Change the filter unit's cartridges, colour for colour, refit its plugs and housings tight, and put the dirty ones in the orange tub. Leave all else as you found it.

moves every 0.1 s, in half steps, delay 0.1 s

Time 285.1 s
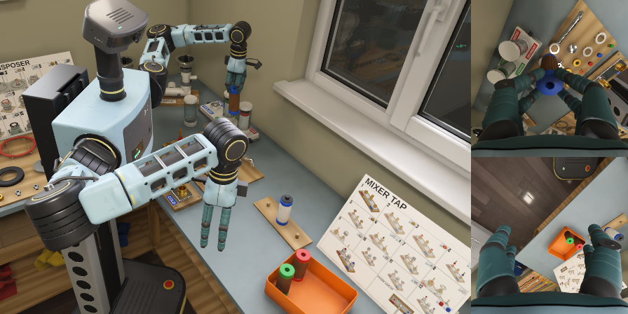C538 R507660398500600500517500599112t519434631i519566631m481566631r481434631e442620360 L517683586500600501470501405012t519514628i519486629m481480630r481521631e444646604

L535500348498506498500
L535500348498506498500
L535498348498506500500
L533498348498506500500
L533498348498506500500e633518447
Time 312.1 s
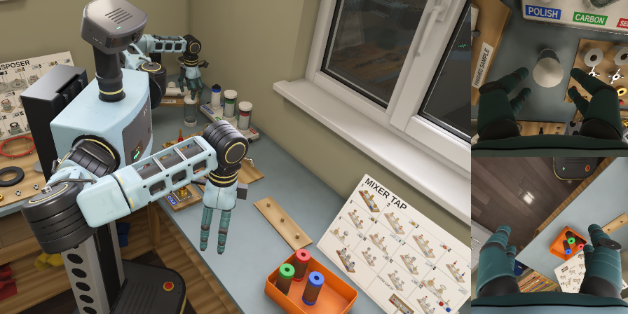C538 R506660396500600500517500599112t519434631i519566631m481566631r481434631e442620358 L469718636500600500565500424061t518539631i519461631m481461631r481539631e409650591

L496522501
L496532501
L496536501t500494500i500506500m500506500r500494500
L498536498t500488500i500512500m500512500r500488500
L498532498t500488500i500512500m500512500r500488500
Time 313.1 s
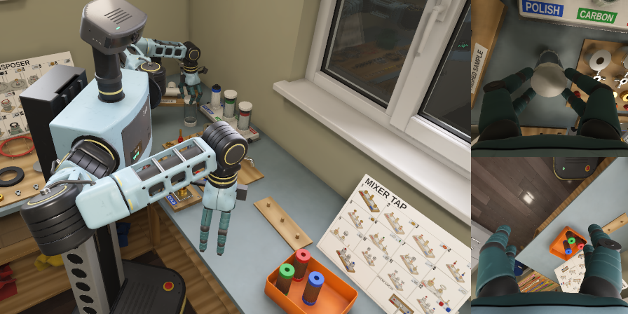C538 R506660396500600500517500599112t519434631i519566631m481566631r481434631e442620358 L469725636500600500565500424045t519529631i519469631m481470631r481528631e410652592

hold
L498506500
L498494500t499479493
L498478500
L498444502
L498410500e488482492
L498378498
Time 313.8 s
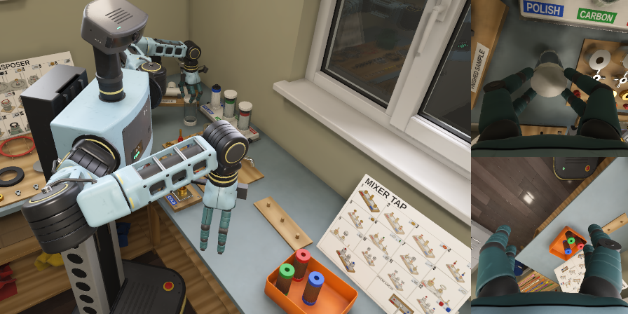C538 R507660396500600500517500599112t519434631i519566631m481566631r481434631e442620358 L469723637500600500565500424043t519528630i519469631m481471631r481527630e409651592

L500362498500498500500
L507354507500488500500
L519356519500472500500
L541372540500446500500
L563394558500418500500
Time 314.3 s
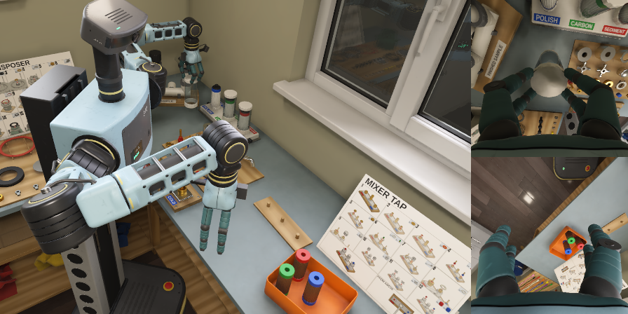C538 R506660396500600500517500599112t519434631i519566631m481566631r481434631e442620358 L470698638500600501569501428043t519528630i519469631m481471631r481527630e409644591

L584426577500392500500
L598454589500374498500
L601476594500368498500
L597490591502374500500
L579498574502394500500
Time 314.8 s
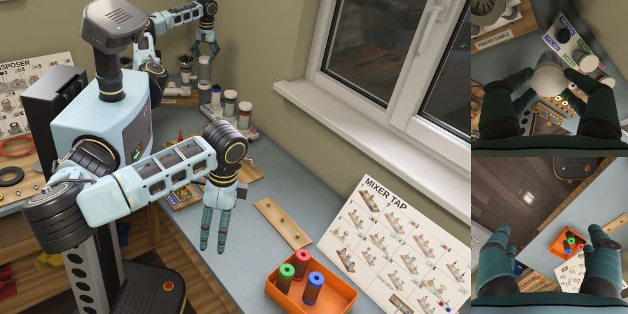C538 R507660396500600500517500599112t519434631i519566631m481566631r481434631e442620358 L485682653500600500599500488043t519528630i519470631m481471631r481527630e431640600

L557504551502420500500
L533506527500450500500
hold
hold
hold
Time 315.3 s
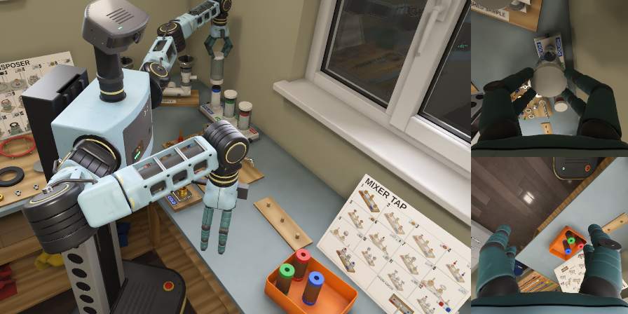C538 R507660396500600500517500599112t519434631i519566631m481566631r481434631e441620358 L497682663500600499592500539043t519528630i519469631m481471631r481527630e454643602

hold
L498498498502500500500
hold
hold
hold
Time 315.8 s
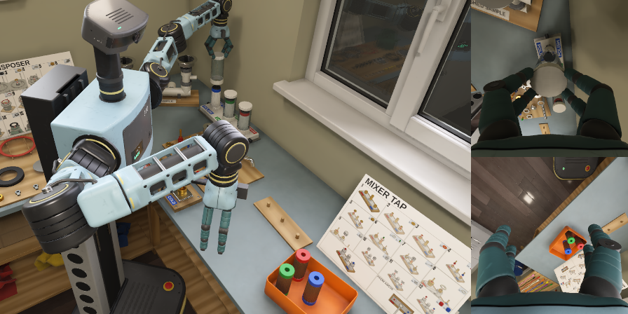C538 R507660396500600500517500599112t519434631i519566631m481566631r481434631e441620358 L497683663500600500592500540043t519528630i519469631m481471631r481527630e455643602

L498514500
L499532504
L499564504
L496590503
L496610499
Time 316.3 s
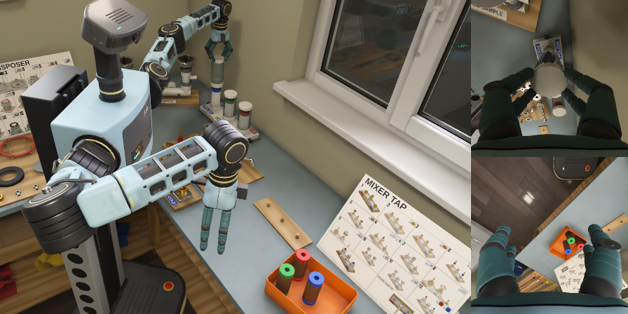C538 R507660396500600500517500599112t519434631i519566631m481566631r481434631e441620358 L497687664500600500592500540043t519528630i519470631m481471631r481527630e454644602

L495616497
L495602497
L495578497
L496554499
L496538499
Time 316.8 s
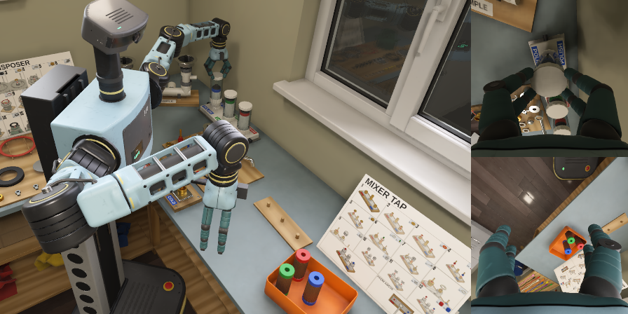C538 R507660396500600500517500599112t519434631i519566631m481566631r481434631e441620358 L497709664500600500592500540043t519528630i519469631m481471631r481527630e452647602

L498528498
L498522498
L498514498
L498508498
hold
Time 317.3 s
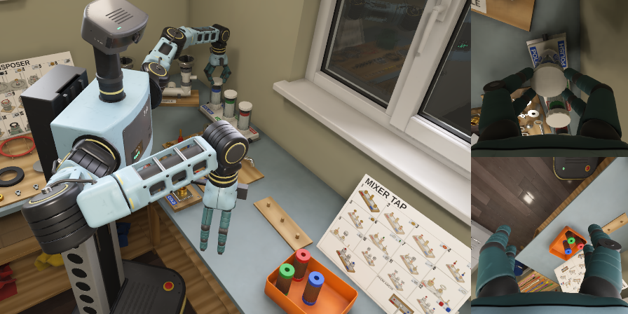C538 R507660396500600500517500599112t519434631i519566631m481566631r481434631e441620358 L497715664500600500592500540043t519528630i519470631m481471631r481527630e454648602

hold
hold
L496502503500516500500
L496502503500536500500
L496502503500572500500
L496502503500604500500
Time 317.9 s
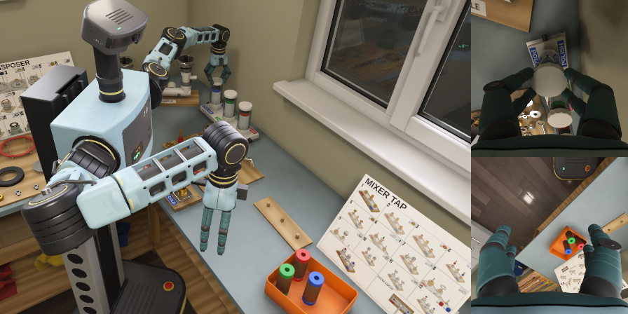C538 R507661396500600500517500599112t519434631i519566631m481566631r481434631e441620358 L497715664500600500594500534043t519529630i519470631m481471631r481527630e454648602

L496504503500628500500
L496504503500640500500
L496504503500644500500t499479494i501535486m501533487r501470488
L496504503500646500500i501535486m501533487r501470488
L498504502500646500500i501535486m501533487r501470488
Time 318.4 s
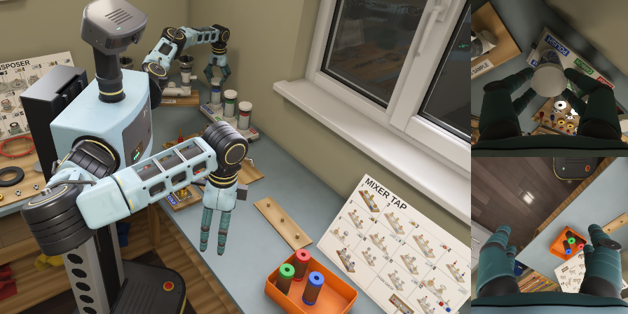C538 R506660396500600500517500599112t519434631i519566631m481566631r481434631e441620358 L497715664500600500594500465043t519529630i519470631m481471631r481527630e454649602

L498504502500646500500i501535486m501533487r501470488
L498504502500644500500i501535486m501533487r501470488
L498504502500644500500i501535486m501533487r501470488
L500504502500646500500i501535486m501533487r501470488
L500504502500646500500i501535486m501533487r501470488
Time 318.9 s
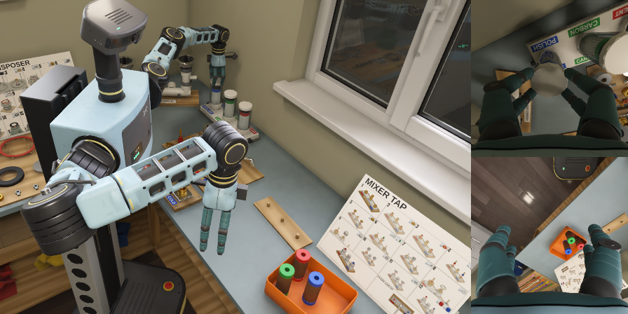C538 R506660396500600500517500599112t519434631i519566631m481566631r481434631e442620358 L497715664500600501514501401043t519529630i519470631m481471631r481527630e453648602

L500504500500646500500i501535486m501533487r501470488
L500504500500646500500i501535486m501533487r501470488
L500504500500646502500i501535486m501533487r501470488
L502504500500646502500i501535486m501533487r501470488
L502504500500646502500i501535486m501533487r501470488
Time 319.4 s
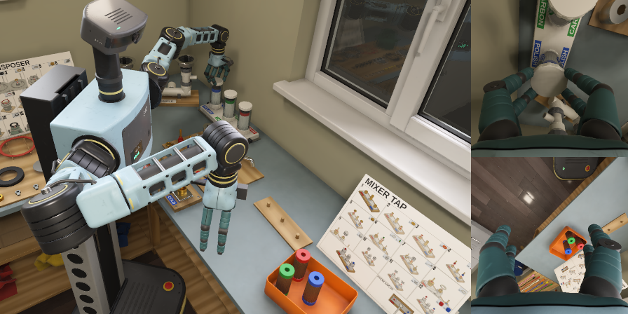C538 R506660396500600500517500599112t519434631i519566631m481566631r481434631e442620358 L497715664500600500426501433043t519529630i519470631m481471631r481527630e453648602

L502504498500646500500i501535486m501533487r501470488
L500504498500646500500i501535486m501533487r501470488
L500504498500646500500i501535486m501533487r501470488
L500504498500646502500i501535486m501533487r501470488
L500504498500646502500i501535486m501533487r501470488
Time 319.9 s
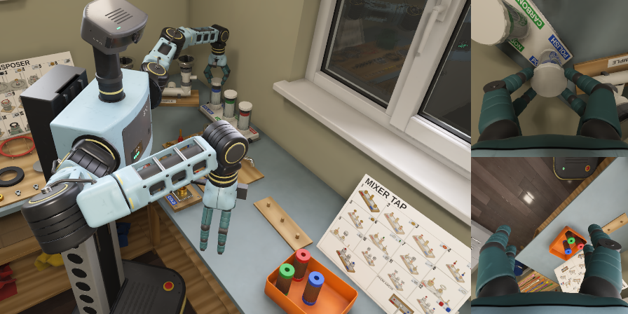C538 R507660396500600500517500599112t519434631i519566631m481566631r481434631e442620358 L497715664500600500403500524043t519529630i519470631m481471631r481527630e453649602

L499504496500644502500i501535486m501533487r501470488
L499504496500644500500i501535486m501533487r501469488
L499504496500646500500i501535486m501533487r502469488
L497502496500644500500i501535486m502532487r502469488
L497502496500630500500i501535486m502532487r502469488
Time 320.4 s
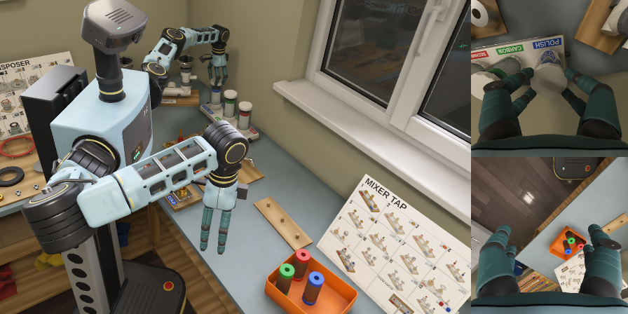C538 R507660396500600500517500599112t519434631i519566631m481566631r481434631e442620358 L497715664500600500465500594043t519529630i519470630m481471630r481527630e454649602

L498504498500608500500t500484496i501527491m501525492r501476492e496508503
L498504498500574500500t500495499i500509498m500509498r500492498
Lt500501500i500499500m500499500r500501500
L496504499500500500500t500503500i500497500m500497500r500503500
L498502498500464500500t500504500i500495500m500495500r500504500
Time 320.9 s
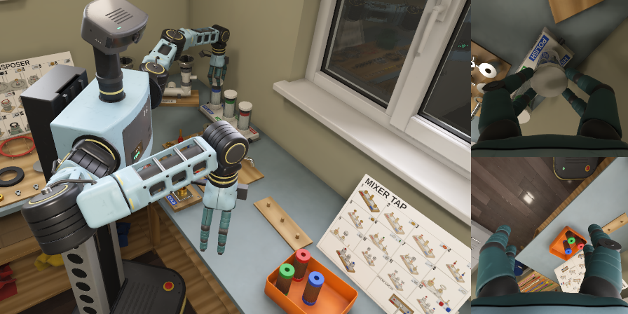C538 R507660396500600500517500599112t519434631i519566631m481566631r481434631e441620358 L497716664500600500529500596045t519530630i519469630m481471630r481529630e453650602

L498502498500422500500t500507500i500492500m500492500r500509500
L498500498500390500500t499507501m500492501r500509501
L498498498500370500500t500504501i500497501m500495501r500506501
L498498498500362500500
L498498498500358500500r500499500
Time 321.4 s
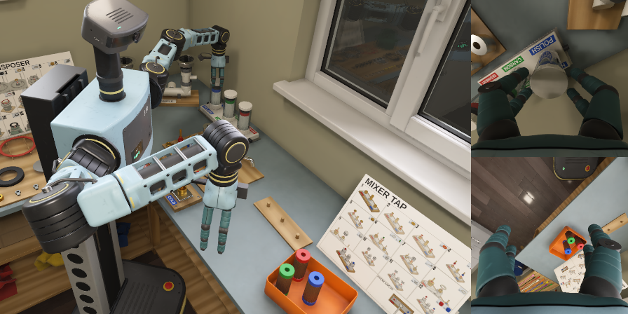C538 R507660396500600500517500599112t519434631i519566631m481566631r481434631e442620358 L497716664500600500491500600061t519538631i519462631m481463631r481538631e453650602

L498500498500358500500r500499500
L498500498500356500500m500501500
L498498498500356500500
L498498498500356500500
L498498498500356500500
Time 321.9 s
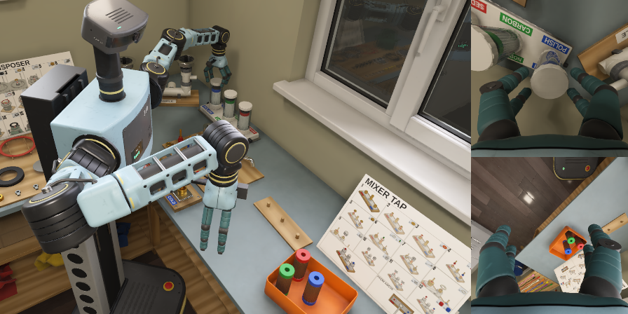C538 R507660396500600500517500599112t519434631i519566631m481566631r481434631e441620358 L497717664500600500413500550061t519538631i519462631m481462631r481538631e454649602

L498500498500356500500
L498500498500356500500
L498500498502356500500
L498498498502358500500
L498498498502358500500
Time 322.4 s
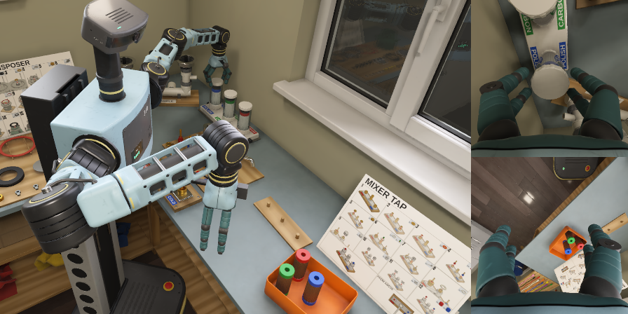C538 R507660396500600500517500599112t519434631i519566631m481566631r481434631e441620358 L497717664499600500415499447061t519538631i519462631m481462631r481538631e454649602

L498498498500356498500
L498498498500356498500
L498500498500356498500
L498500498500356500500
L497500496500356500500
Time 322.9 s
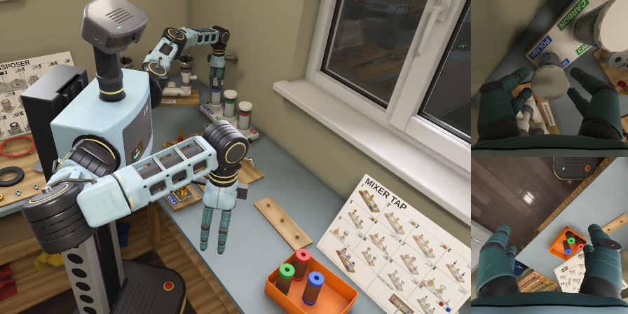C538 R507660396500600500517500599112t519434631i519566631m481566631r481434631e441620358 L497717664500600500486500401061t519538631i519462631m481462631r481538631e454649602

L497498496500356500500e494502501
L498498498502360500500
L498498498500374500500
L498498498500394500500t500494500i500506500m500506500r500494500
L498498498500430500500t500488500i500512500m500512500r500488500
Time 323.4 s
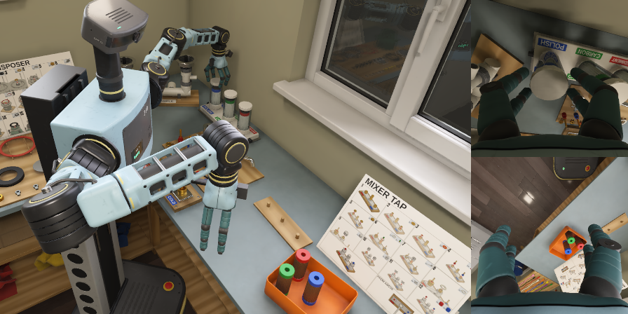C538 R507660396500600500517500599112t519434631i519566631m481566631r481434631e441620358 L497717664500600500574500432061t519538631i519462631m481462631r481538631e454649602

Lt500488500i500512500m500512500r500488500
Lt500495500i500504500m500504500r500496500
Lt500496499i500509498m500511498r500491498
Lt500486496i500523493m500525493r500477493
Lt500478492i500535486m500537485r500465486
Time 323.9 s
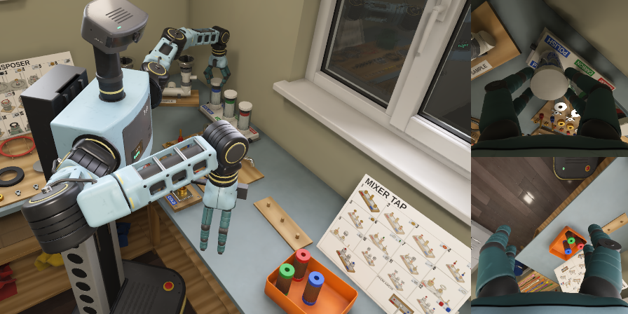C538 R507660396500600500517500599112t519434631i519566631m481566631r481434631e441620358 L497717664500600500594500466043t519529631i519470631m481469631r481530631e454649602

L498498498
hold
L498496498500504500500
L498496498500516500500
L498498498500536500500
L498498498500572500500
L498498498500604498500
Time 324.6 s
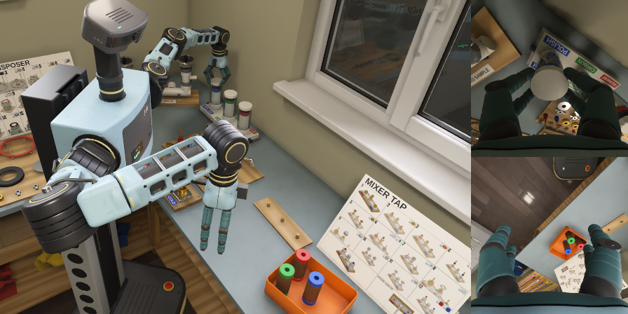C538 R507660396500600500517500599112t519434631i519566631m481566631r481434631e441620358 L497717664499600500591500459041t520528630i519471631m481470631r481529631e454649602

L498498498500628498500
L498498498500640498500
L498498498502644500500
L498498498500644500500
L498498498500644500500
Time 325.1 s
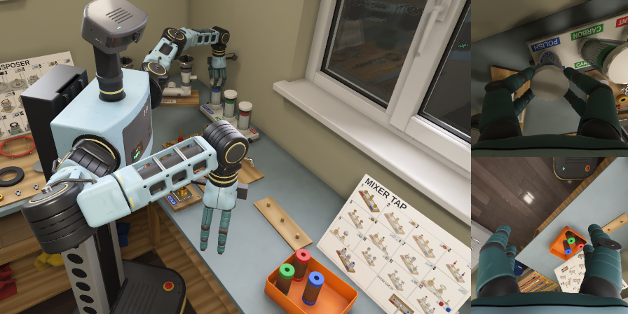C538 R507660396500600500517500599112t519434631i519566631m481566631r481434631e441620358 L497717664500600500524500403041t520528630i519471631m481470631r481529631e454649602

L498498498500644500500
L498498498500644500500
L498498498500644500500
L498498500500644500500
L498498500500646500500
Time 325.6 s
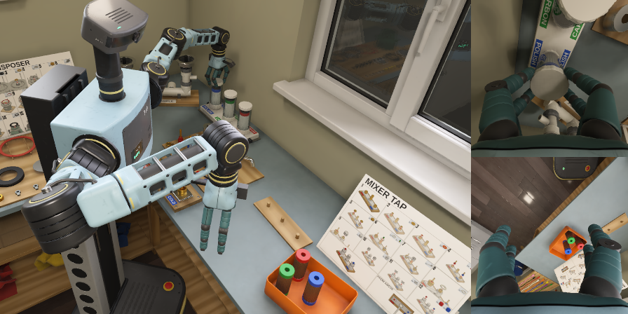C538 R507660396500600500517500599112t519434631i519566631m481566631r481434631e441620358 L497717664500600500433500426041t520528630i519471631m481470631r481529631e453649602

L498498500500646500500
L498498500500644500500
L498498500500644500500
L498498500500644500500
L498498500500644500500
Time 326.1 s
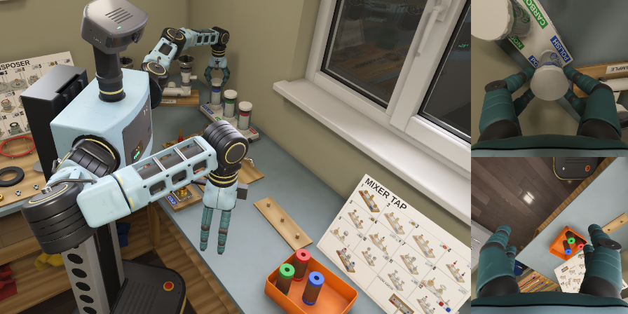C538 R507660396500600500517500599112t519434631i519566631m481566631r481434631e442620358 L497718664500600500400500505041t520528630i519471631m481471631r481529631e453649602

L498498500500644500500
L500498500500644500500
L500498500500646500500
L500498500500646500500e500508502
L500498498500642500500
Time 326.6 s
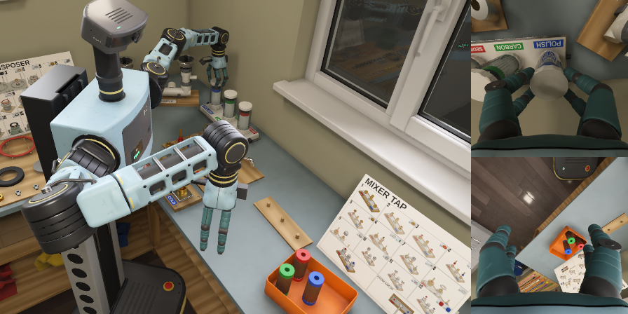C538 R506660396500600500517500599112t519434631i519566631m481566631r481434631e442620358 L497718664500600500457500590041t520528630i519471631m481470631r481529631e454649602

L500498498500628500500
L500498498500606500500t499485496i501526491m501527491r501474491
L500498498502574500500t500495499i500509498m500509498r500491498
L500498498502540500500t500501500i500499500m500499500r500501500
L500498498502498500500t500503500i500497500m500497500r500503500
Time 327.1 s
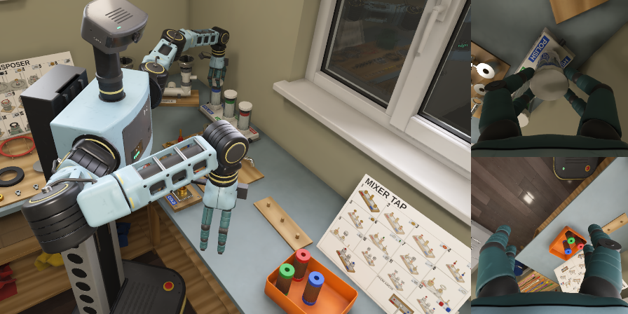C538 R507660396500600500517500599112t519434631i519566631m481566631r481434631e442620358 L497718664500600500527500596042t520528630i519471631m481470631r481530631e454650602

L498498498500462500500t500505500i500495500m500496500r500505500
L498498498500422500500t499508501i500492500m500493500r500508500
L498496498500390500500t499508501i500492500
L498496498500368500500t499504501i500496500m500496500r500504500
L496496499500360500500m500499500
